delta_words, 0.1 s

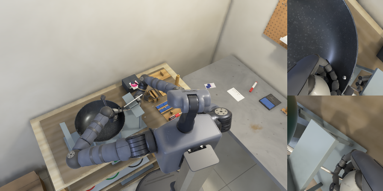R -22 1383 968, 13 39 -91, -66 72 21, 0, tips 18 42 105, 19 56 107, 7 45 63, -11 43 56, -22 42 51. L -130 1312 898, 69 50 52, 63 -77 -10, 0, tips 18 -36 106, 19 -54 108, 7 -45 65, -10 -42 58, -22 -41 52. Base. Camera 1478, 1 78 62, 100 -2 0

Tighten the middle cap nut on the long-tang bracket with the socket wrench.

R down 1 away 1 tipaway 0t505522485i509470468r501499499l500500500 L up 1 near 1 tipnear 11 ccw 7 tipright 7 open 1t500503500i499497500m500500499r500500500l501500499 B500500500
